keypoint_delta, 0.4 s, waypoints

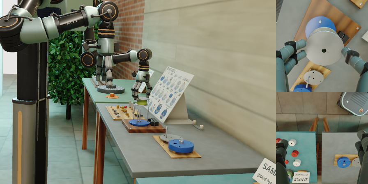R -105 170 1147, 3 100 0, -30 1 95, 126, tips 0 -75 146, 12 74 147, -12 74 147. L 44 344 1784, 0 100 0, 73 0 68, 66, tips 0 46 145, 12 -37 147, -12 -38 147. Base. Camera 519, 1 18 98, 100 -7 0

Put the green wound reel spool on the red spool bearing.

R499500499t500500500i500500500m500500500 L494502492491499487507499514t500491499i500507499m500508499 B500500500
